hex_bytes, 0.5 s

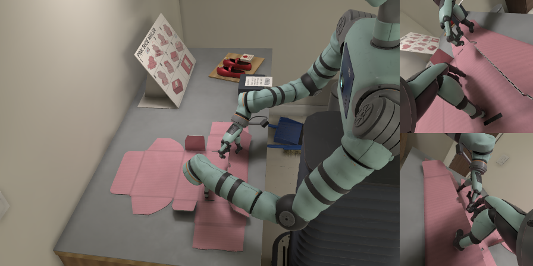R 32 896 923, -7 97 -23, -77 -20 -60, 31, tips 14 9 91, 13 69 91, 5 37 62. L -54 926 826, -1 100 1, -3 1 -100, 58, tips 12 10 102, 13 -85 105, 5 -37 63. Base. Camera 937, -5 64 76, 100 8 0

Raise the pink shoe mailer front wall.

9BB6EB5D27A07887CC6A77EE78585E7FD8688668008008007EA7FF80D80080080074F800800800800800800800800800800800800
